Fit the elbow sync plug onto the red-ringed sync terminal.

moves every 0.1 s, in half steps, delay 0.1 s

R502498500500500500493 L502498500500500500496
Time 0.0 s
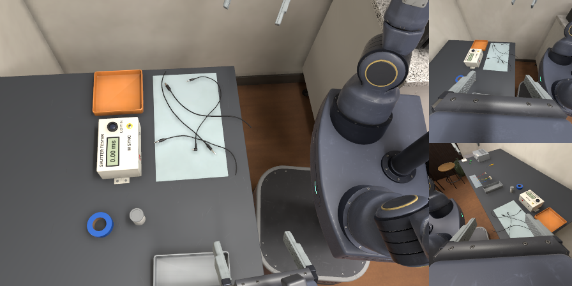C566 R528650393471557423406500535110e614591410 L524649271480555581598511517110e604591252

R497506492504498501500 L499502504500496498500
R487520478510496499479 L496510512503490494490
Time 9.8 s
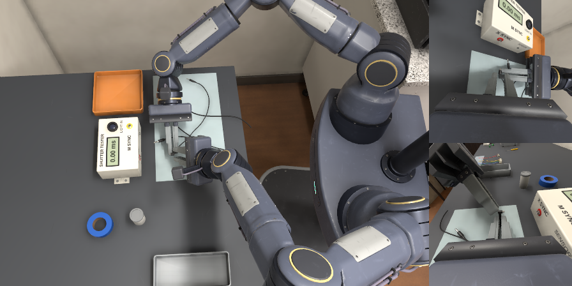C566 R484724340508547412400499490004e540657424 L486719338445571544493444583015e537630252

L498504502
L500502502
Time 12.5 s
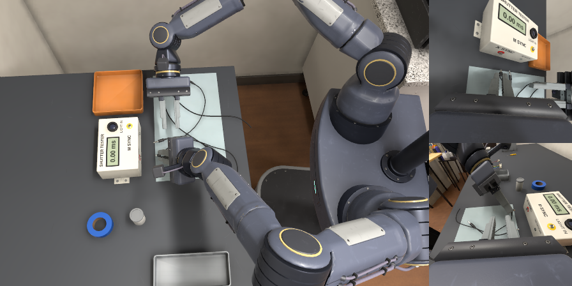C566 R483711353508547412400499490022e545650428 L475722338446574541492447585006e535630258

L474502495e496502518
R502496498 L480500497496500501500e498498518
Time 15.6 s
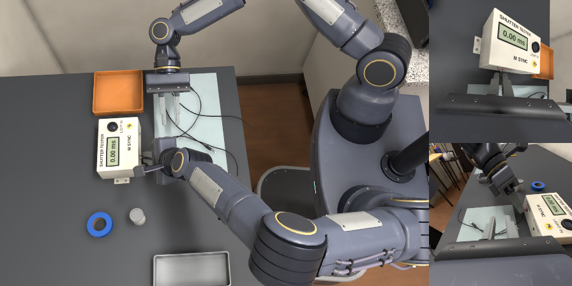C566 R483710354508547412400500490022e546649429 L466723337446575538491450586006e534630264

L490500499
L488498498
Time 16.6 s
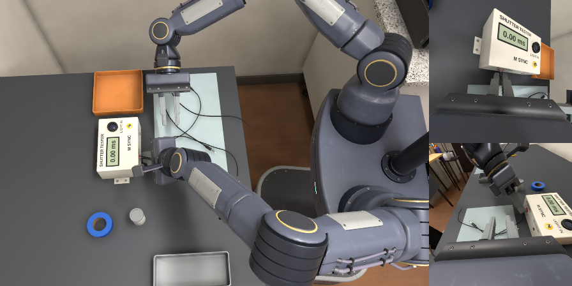C566 R483710354508547412400500490022e545649428 L466723337447576538491450586006e534630265

L500498500
L502498500
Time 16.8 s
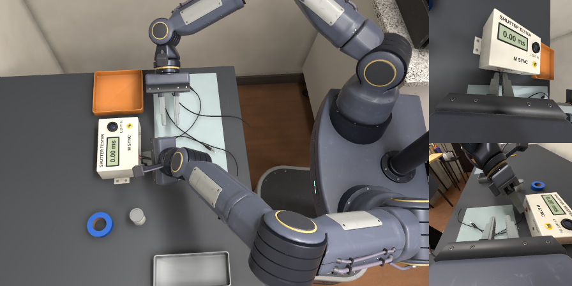C566 R483710354509547412400500490022e545649429 L466723337446575538491450586006e534629265

hold
hold
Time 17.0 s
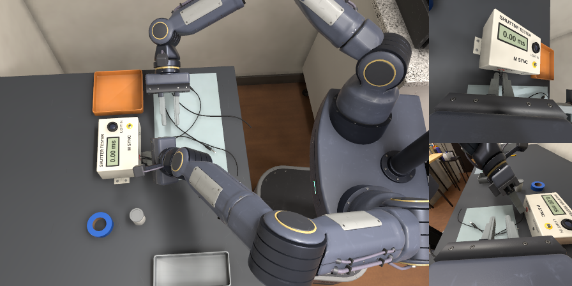C566 R483710354509547412400500490022e546649429 L466723337446575538491450586006e534629265

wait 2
L500498500
hold
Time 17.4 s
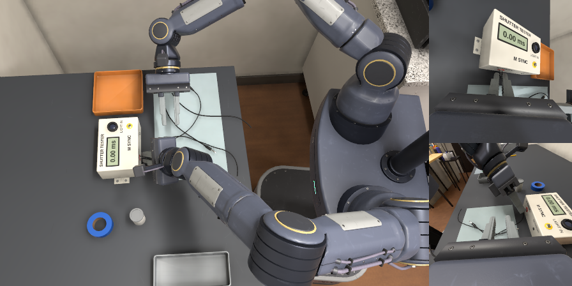C566 R483710354508547412400500490022e546649429 L466723337446575538491450586006e534629265

hold
L498498500
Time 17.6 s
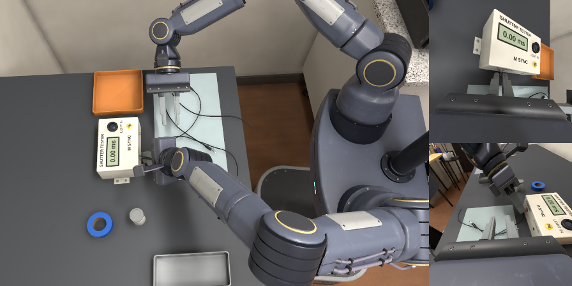C566 R483710354508547412400500490022e546649429 L466723337446575538491450586006e534629265

hold
hold
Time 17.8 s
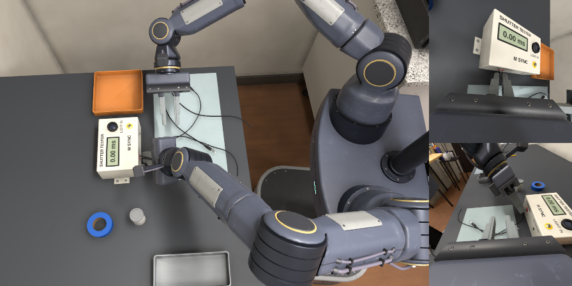C566 R483710354508547412400500490022e546649429 L466723337446575538491450586006e534629265

L498498500500500500512
hold
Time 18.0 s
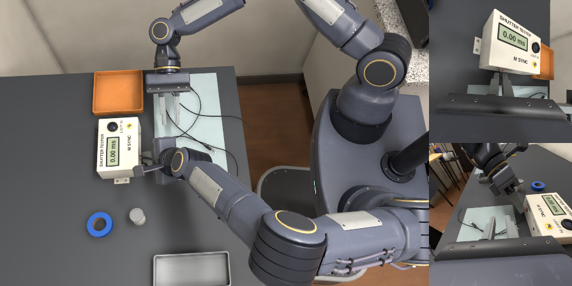C566 R483710354508547412400500490022e546649429 L466723337446575538491450586006e534629265

hold
hold
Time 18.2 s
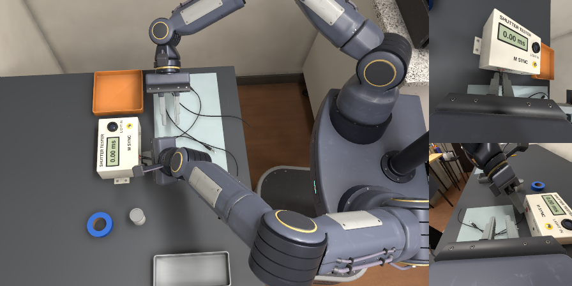C566 R483710354508547412400500490022e546649429 L466723337447576538491450586006e534629265

hold
L502500500
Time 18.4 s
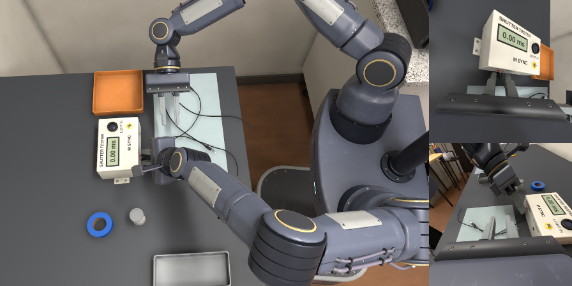C566 R483710354509547412400500490022e546649429 L466723337446575538491450586018e534629265

L504498499
L509492495
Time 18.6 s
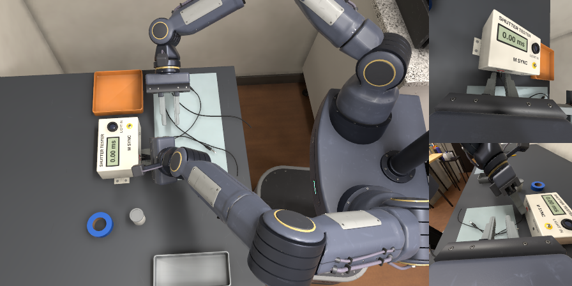C566 R483710354509547412400500490022e546649429 L466723337446575538491450586018e534630265

L513484490500500502508
L522474487
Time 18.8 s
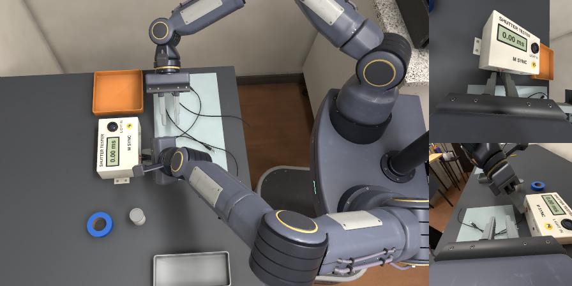C566 R483710354509547412400500490022e546649429 L466722336446575538491450586018e534629265

L531464482500500500517
L541456477
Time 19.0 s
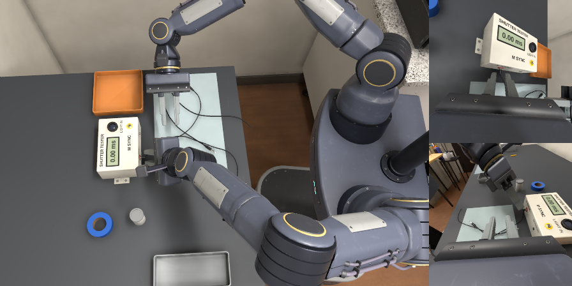C566 R483710354509547412400500490022e546649429 L468720335446575538492450586018e536626263

L548450474500500500519
L550450474
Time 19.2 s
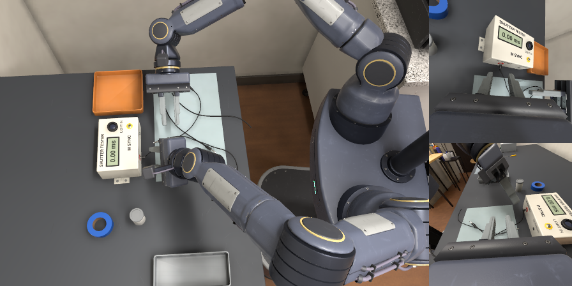C566 R483710354509547412400500490022e546649429 L473713332446575538491450586040e540622261

L547454478
L539464483
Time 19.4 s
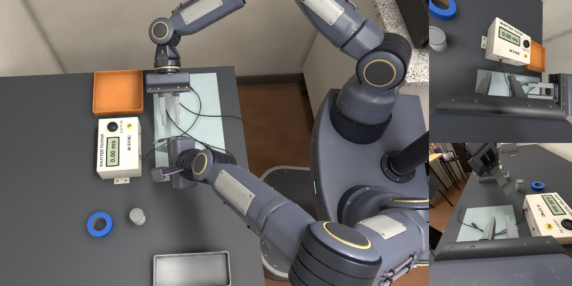C566 R483710354509547412400500490022e546649429 L479708330446575538491450586040e545616258

L526478489
hold
